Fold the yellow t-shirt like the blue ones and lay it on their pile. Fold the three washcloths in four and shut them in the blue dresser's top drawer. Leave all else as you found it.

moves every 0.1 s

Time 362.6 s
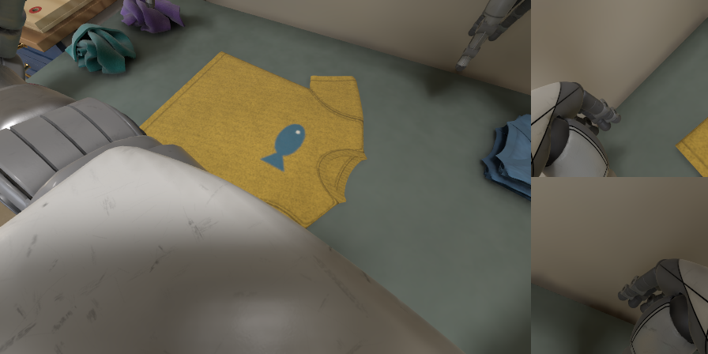C564 R599569353500600500564500577104t509490633i525612635m507613635r489613631e627521257 L453561387500600500436500423104t509510633i525388635m507387635r489387631e379563328 E540564

R500499499 L500499499
E492498
E470495
E439489
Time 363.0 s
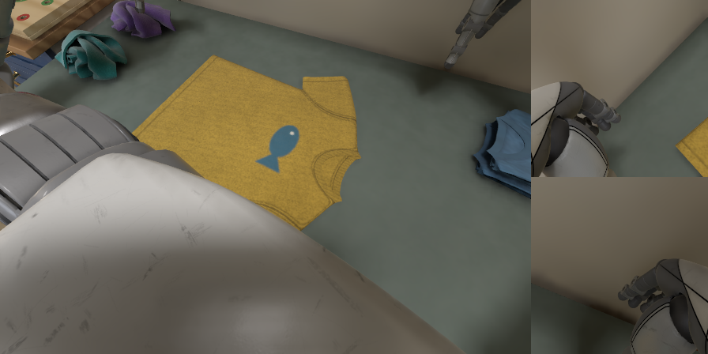C564 R591569359500600500559500581104t509490633i525612635m507613635r489613631e626521265 L444561383500600500441500419104t509510633i525388635m507387635r489387631e373563320 E536563

E406483
E378478
E359474
E351473
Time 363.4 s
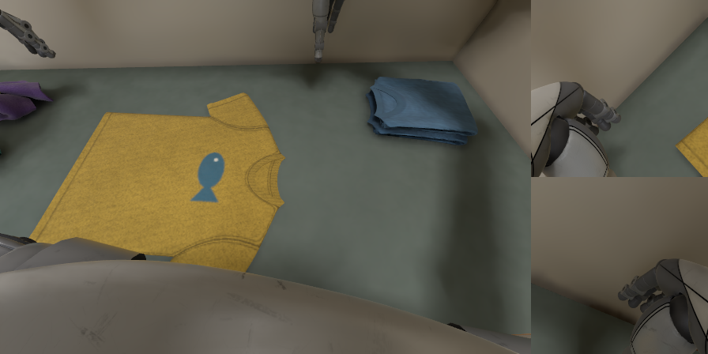C558 R518570386500600500512500599104t509490633i525612635m507613635r489613631e594523321 L377563335500600500488500401104t509510633i525388635m507387635r489387631e347565245 E507558

E355473
E370476
E397481
E432488
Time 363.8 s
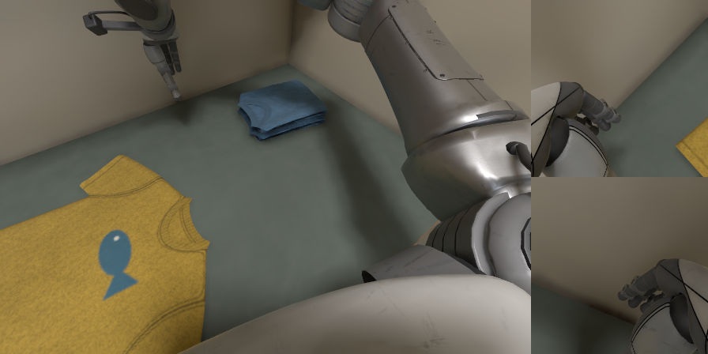C553 R437572372500600500460500592104t509490633i525612635m507613635r489613631e535525355 L341565257500600500540500408104t509510633i525388635m507387635r489387631e361567164 E476552

hold
hold
hold
hold
hold
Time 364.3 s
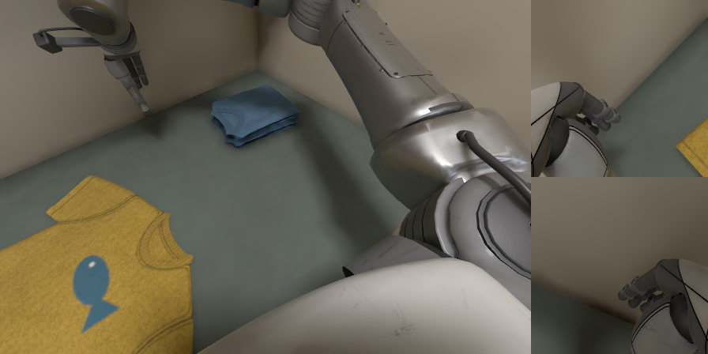C552 R426573366500600500453500588104t509490633i525612635m507613635r489613631e525525357 L340565243500600500548500412104t509510633i525388635m507387635r489387631e367567152 E471552

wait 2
E507499
E524496
E551491
E581486
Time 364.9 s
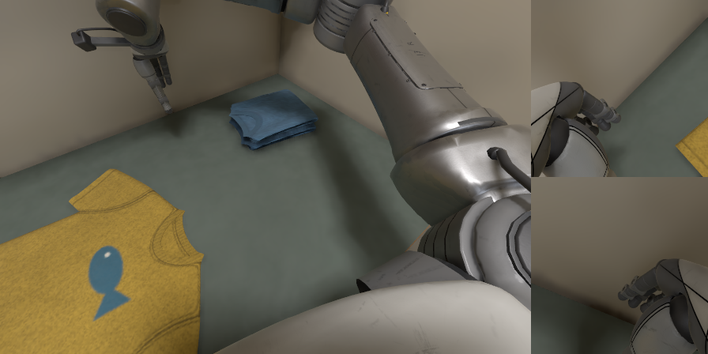C551 R437573372500600500460500592104t509490633i525612635m507613635r489613631e535525355 L341565256500600500540500408104t509510633i525388635m507387635r489387631e361568163 E476551

E609481
E634478
E652475
E665473
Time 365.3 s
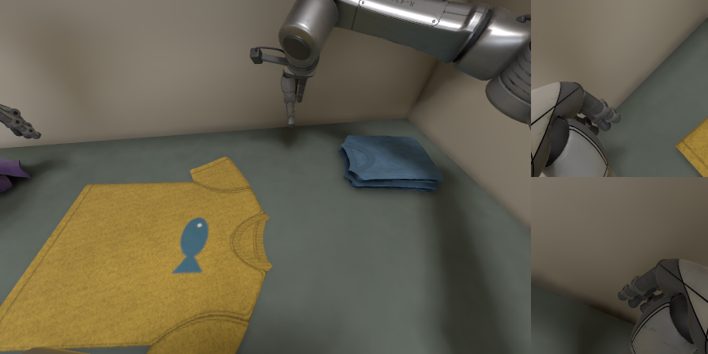C545 R530575381500600500520500598104t509490633i525612635m507613635r489613631e600527311 L385567341500600500480500402104t509510633i525388635m507387635r489387631e348570253 E511545

E669472
E667472
E657473
E640476
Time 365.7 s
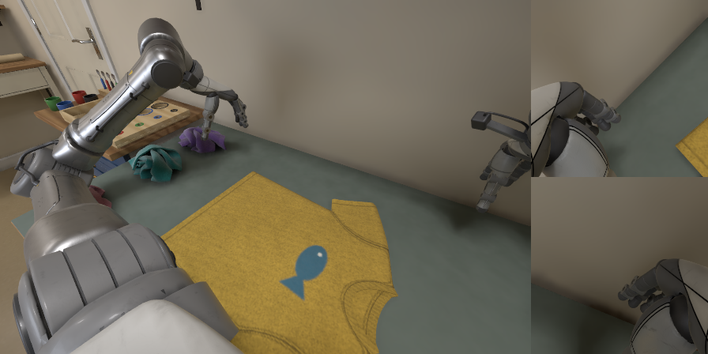C538 R622578323500600500579500562104t509490633i525612635m507613635r489613631e630530224 L486570387500600500421500438104t509510633i525388635m507387635r489387631e401572344 E552538

R500499498 E617480
E589485
E558491
hold
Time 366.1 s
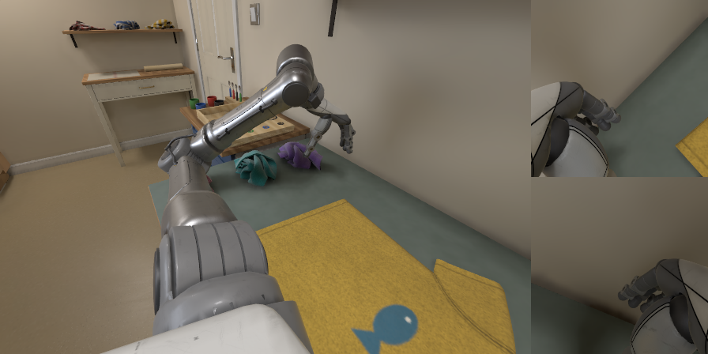C535 R648579271500600500596500529104t509490633i525612635m507613635r489613631e620531176 L545572381500600500404500471104t509510633i525388635m507387635r489387631e451574372 E573535

hold
hold
hold
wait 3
E493500
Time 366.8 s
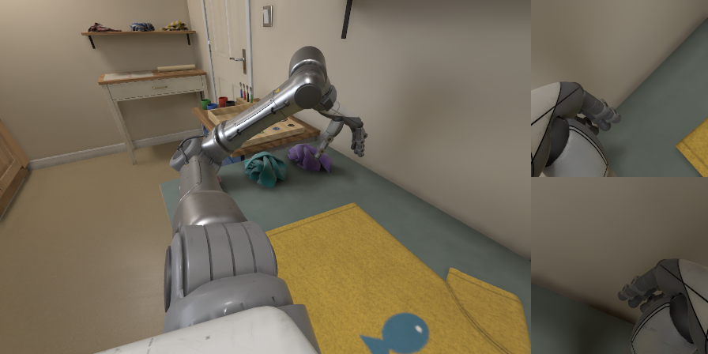C535 R649579268500600500597500526104t509490633i525612635m507613635r489613631e618532173 L549572379500600500404500474104t509510633i525388635m507387635r489387631e454574373 E575534

E475500
E448501
E418502
E389503
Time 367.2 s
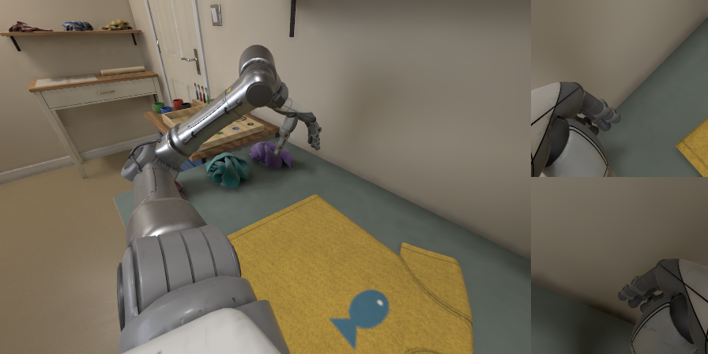C535 R636579301500600500588500548104t509490633i525612635m507613635r489613631e627531202 L513572387500600500412500452104t509510633i525388635m507387635r489387631e422574359 E561535

E365504
E347505
E336505
E332505
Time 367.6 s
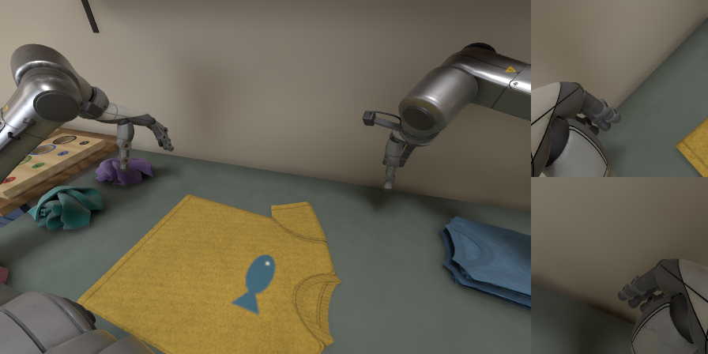C536 R564579368500600500541500591104t509490633i525612635m507613635r489613631e616531284 L414571362500600500459500409104t509510633i525388635m507387635r489387631e358573285 E524536

E336504
E347504
E365504
E390503
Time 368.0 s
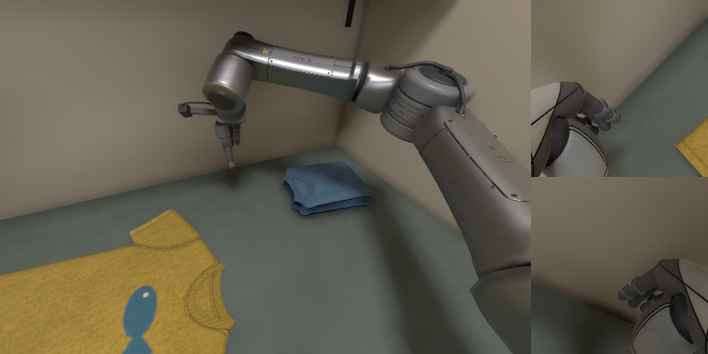C537 R475578380500600500485500599104t509490633i525612635m507613635r489613631e566531339 L353571293500600500516500401104t509510633i525388635m507387635r489387631e349573198 E491537

E419502
E451501
hold
hold
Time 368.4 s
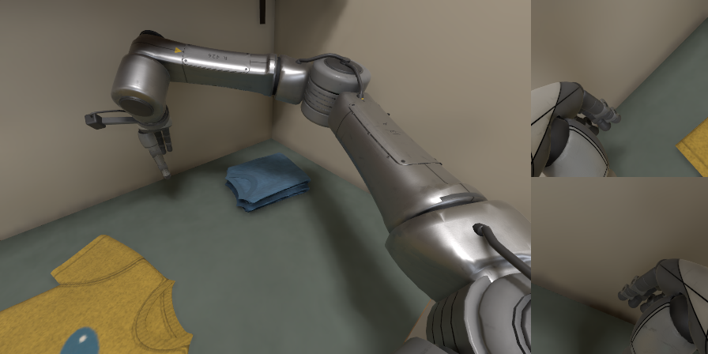C537 R433578367500600500457500591104t509490633i525612635m507613635r489613631e532530353 L341571249500600500543500410104t509510633i525388635m507387635r489387631e363573157 E475537

hold
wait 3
E499500
E486502
E459504
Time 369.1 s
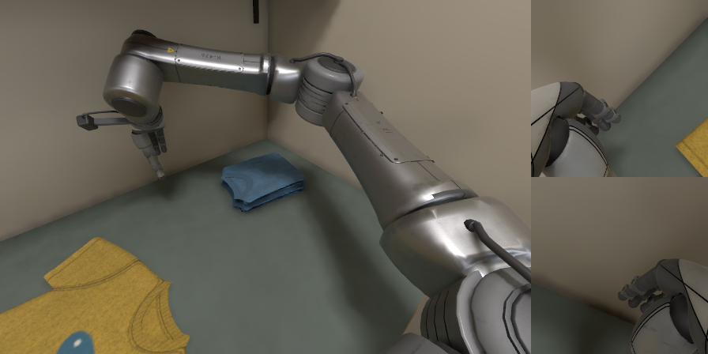C537 R431578366500600500456500590104t509490633i525612635m507613635r489613631e530530353 L340571247500600500544500410104t509510633i525388635m507387635r489387631e364573155 E474537

E425507
E393510
E370513
E358514
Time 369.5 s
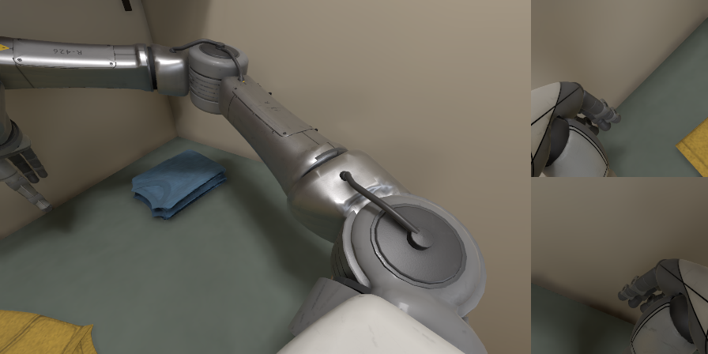C540 R376577321500600500420500561104t509490633i525612635m507613635r489613631e470529354 L348570174500600500580500440104t509510633i525388635m507387635r489387631e411572102 E447540

E361514
E377512
E405509
E441505
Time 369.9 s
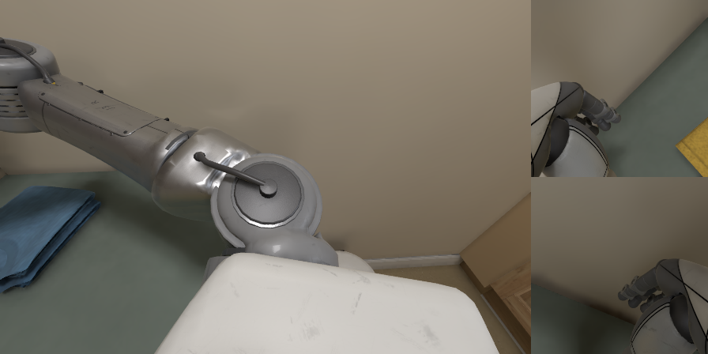C543 R346576250500600500401500514104t509490633i525612635m507613635r489613631e412528324 L394568107500600500599500486104t509510633i525388635m507387635r489387631e483571075 E418543

hold
hold
hold
hold
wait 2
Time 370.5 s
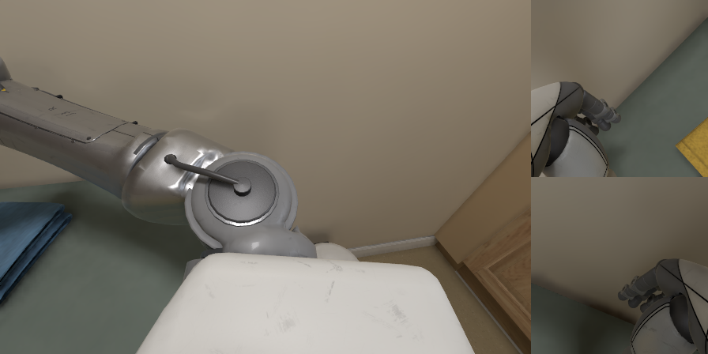C543 R345576240500600500400500508104t509490633i525612635m507613635r489613631e406528318 L402568101500600500600500492104t509510633i525388635m507387635r489387631e493571075 E414543

hold
B496502501
B488507503
B477513506
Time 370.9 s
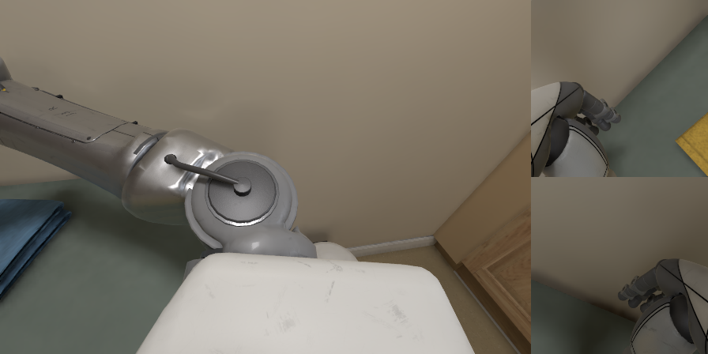C543 R345576239501600500400501508104t509490633i525612635m507613635r489613631e406528318 L402568100501600500600499492104t509510633i525388635m507387635r489387631e493571074 E414543

B468518509
B460522511
B453526513
B447529515
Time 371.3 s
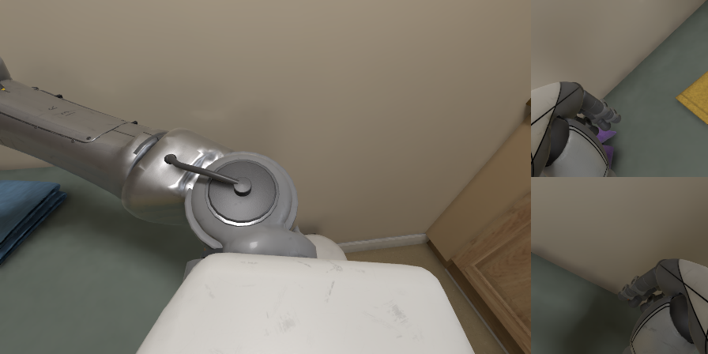C543 R345576239500600500400500508104t509490633i525612635m507613635r489613631e404528320 L402568100500600500600500492104t509510633i525388635m507387635r489387631e490571076 E414543

L502498501 B444531516
B441532516
B440533516
B441532517
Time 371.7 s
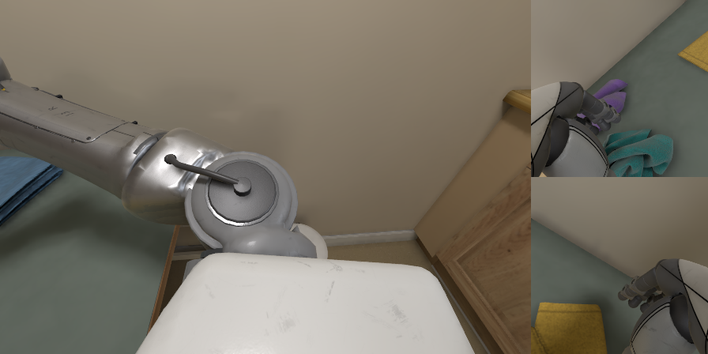C543 R345576239500600500400500508104t509490633i525612635m507613635r489613631e404528321 L402568101500600500600500492104t509510633i525388635m507387635r489387631e489571077 E414543

B444531516
B449528514
B454525513
B461521511
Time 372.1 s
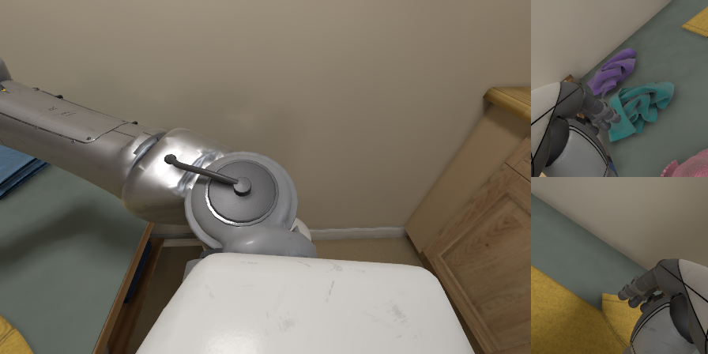C543 R345576240500600500400500508104t509490633i525612635m507613635r489613631e404528320 L402568101500600500600500492104t509510633i525388635m507387635r489387631e490570076 E414543

B470517509
B479512506
B489506503
hold
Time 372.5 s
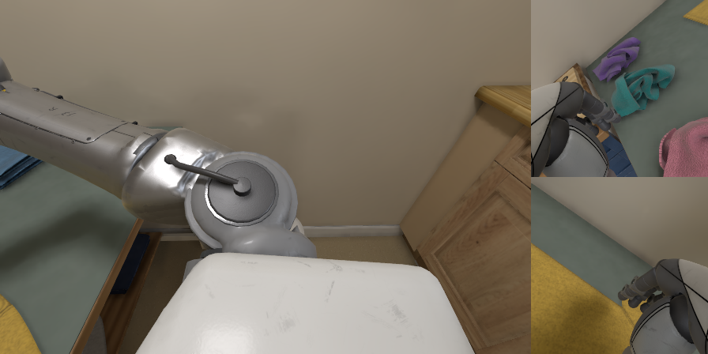C543 R344576240500600501400500508104t509490633i525612635m507613635r489613631e405529319 L401568101500600500600500492104t509510633i525388635m507387635r489387631e492570075 E414543

hold
hold
hold
hold
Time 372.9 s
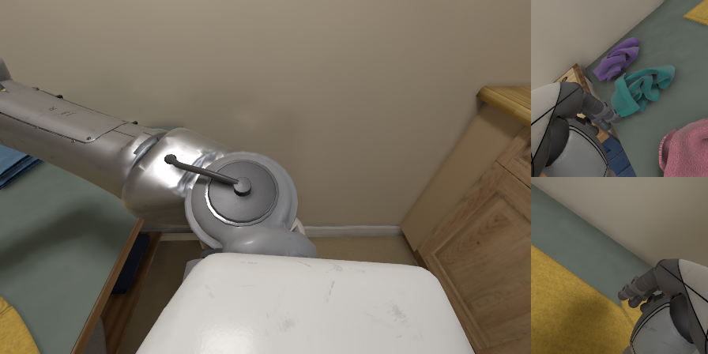C543 R345576239500600500400500508104t509490633i525612635m507613635r489613631e406528318 L402568101500600500600500492104t509510633i525388635m507387635r489387631e493571075 E414543

hold
hold
R501499501
R501495501e499497499 L501495501e499496500
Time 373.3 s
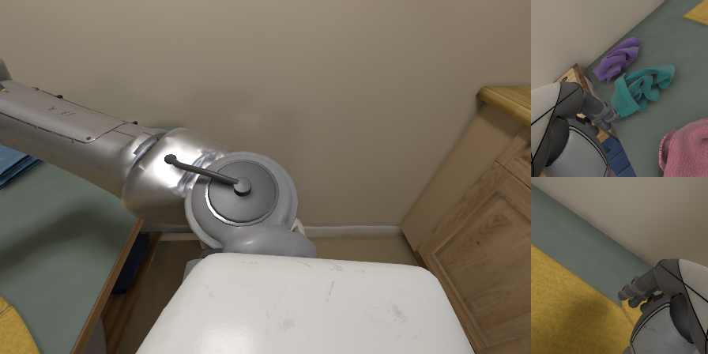C543 R345576239500600500400500508104t509490633i525612635m507613635r489613631e406528318 L402568101500600500600500492104t509510633i525388635m507387635r489387631e493571074 E414543

R501489501e499491499 L502489500e499490500
R501483501e499485498 L502483501e500483500
R502478501e499481498 L501478501e499478500
R501473501e500476498 L501472501e498474499
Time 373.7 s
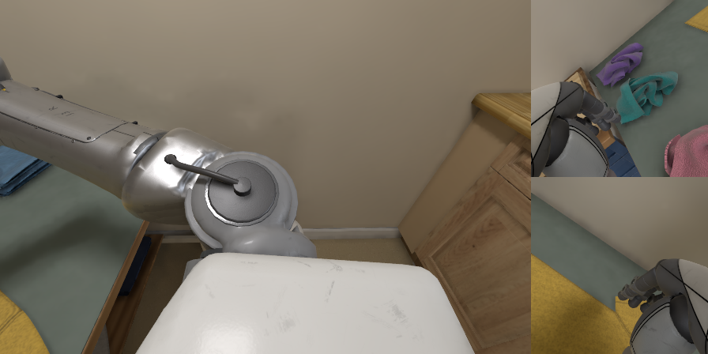C543 R345575240500600500400500508104t509490633i525612635m507613635r489613631e406530318 L402568101500600500600500492104t509510633i525388635m507387635r489387631e493572075 E414543

R501474501e500477498 L501473501e498475499
R501477501e499480498 L501477501e498478500
R501476500e499479498 L501476501e499477500
R501477500e499479498 L501476501e500477500
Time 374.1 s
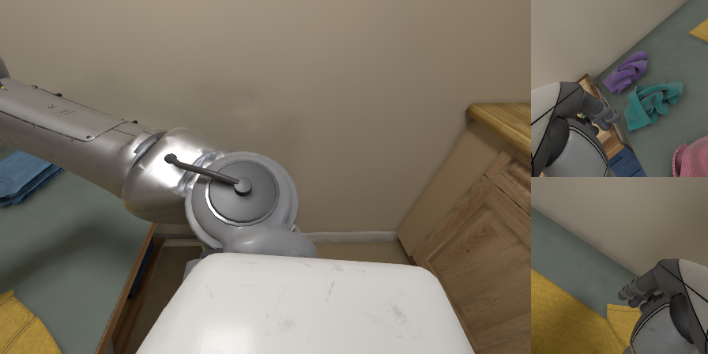C543 R345574239500600500400500508104t509490633i525612635m507613635r489613631e406529318 L402567101500600500600500492104t509510633i525388635m507387635r489387631e493571074 E414543

R501477501e499479499 L501477501e500477500
R501477501e499479499 L501477501e500477500
R501477501e499478499 L501477501e500477500
R502476501e499478499 L502476501e499477500
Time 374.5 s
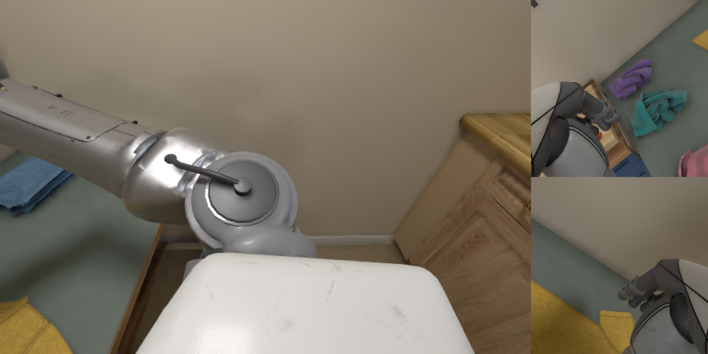C543 R345575239500600500400500508104t509490633i525612635m507613635r489613631e406529318 L402567101500600500600500492104t509510633i525388635m507387635r489387631e493571074 E414543

R502476501e500478499 L502476501e499476500
R501477501e499479498 L501477501e499477500
R501481501e499481498 L501480501e500479500
R501486501e499485499 L501485501e501484501
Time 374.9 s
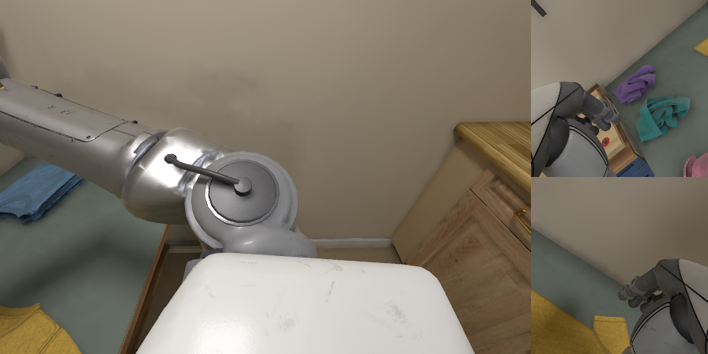C543 R345575239500600500400500508104t509490633i525612635m507613635r489613631e406529318 L402567101500600500600500492104t509510633i525388635m507387635r489387631e493571074 E414543

R501493501e499492499 L501492501e502491500
Le500497500
hold
hold
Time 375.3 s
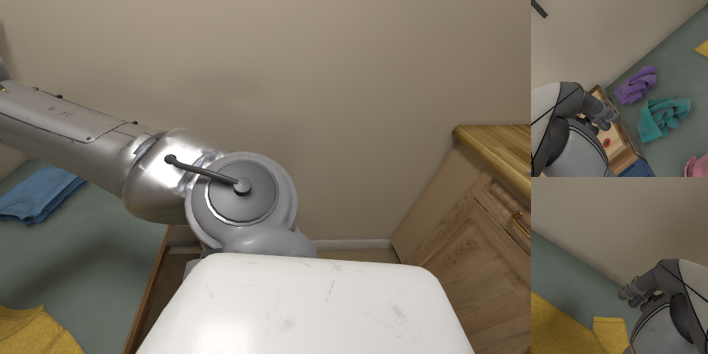C543 R345576239500600500400500508104t509490633i525612635m507613635r489613631e406528318 L402569101500600500600500492104t509510633i525388635m507387635r489387631e494571075 E414543

hold
E503500
E518500
E543500
E575500
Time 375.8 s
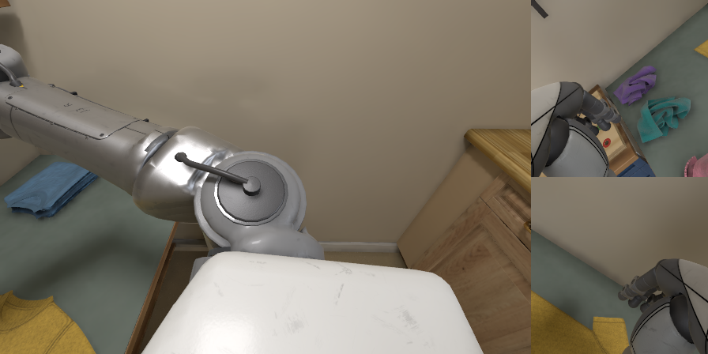C543 R346576249500600500401500514104t509490633i525612635m507613635r489613631e412528324 L394568107500600500599500486104t509510633i525388635m507387635r489387631e484571075 E418543

E606500
E632500
E650500
E660500
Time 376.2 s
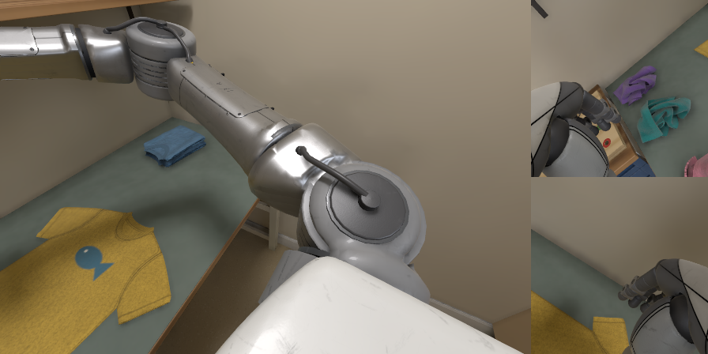C543 R376576321500600500420500560104t509490633i525612635m507613635r489613631e469528354 L349568173500600500580500440104t509510633i525388635m507387635r489387631e412571102 E447543

E660500
E651500
E634500
E609500
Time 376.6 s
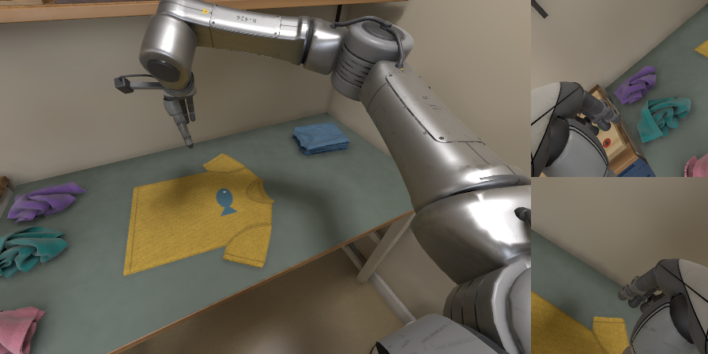C543 R459576377500600500474500596104t509490633i525612635m507613635r489613631e553528346 L347568277500600500526500404104t509510633i525388635m507387635r489387631e353571182 E484543

E577501
hold
hold
hold
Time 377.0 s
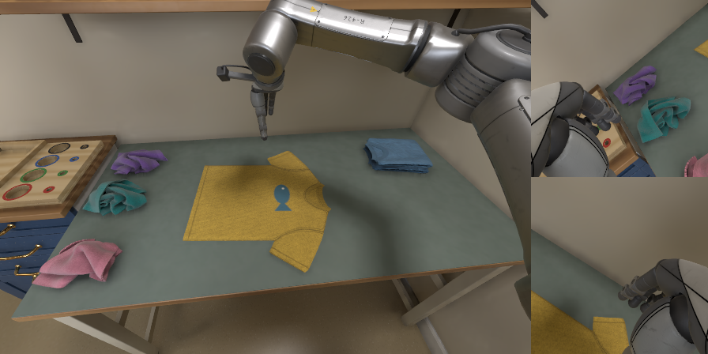C543 R499576383500600500500500600104t509490633i525612635m507613635r489613631e582528329 L365568315500600500501500400104t509510633i525388635m507387635r489387631e346571222 E499543

hold
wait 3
E504496
E521479
E544456
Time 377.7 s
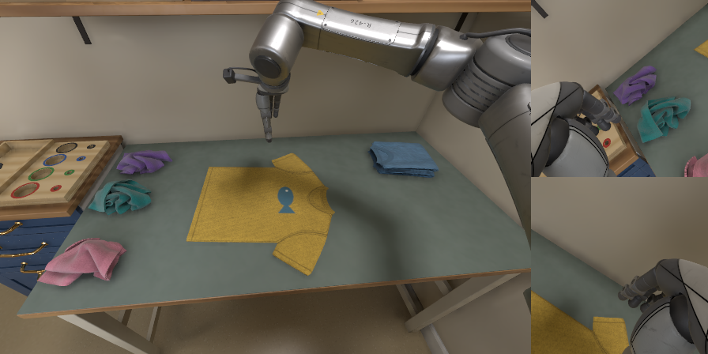C542 R503576383500600500502500600104t509490633i525612635m507613635r489613631e585528326 L368569319500600500498500400104t509510633i525388635m507387635r489387631e346571226 E501542

E558441
E552448
hold
hold
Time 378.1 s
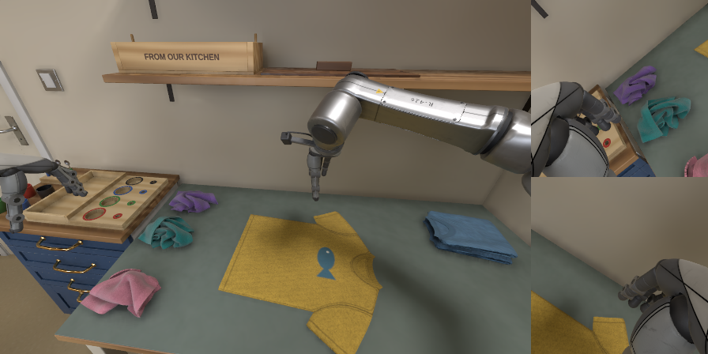C530 R536581377500600500524500597104t509490633i525612635m507613635r489613631e604533304 L390574343500600500477500403104t509510633i525388635m507387635r489387631e349576257 E513530

hold
hold
hold
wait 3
L502499499501502501500
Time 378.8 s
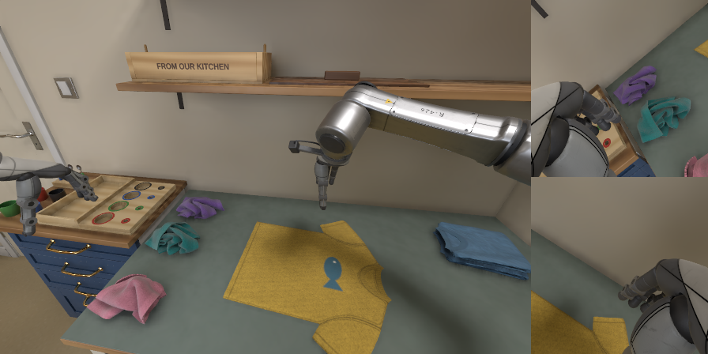C529 R538582376500600500525500597104t509490633i525612635m507613635r489613631e605534302 L392574345500600500475500403104t509510633i525388635m507387635r489387631e350576259 E514529

L505499501502504502500
L508498504503507503500
L511498506504511505500
L514498508506514507500e502499511
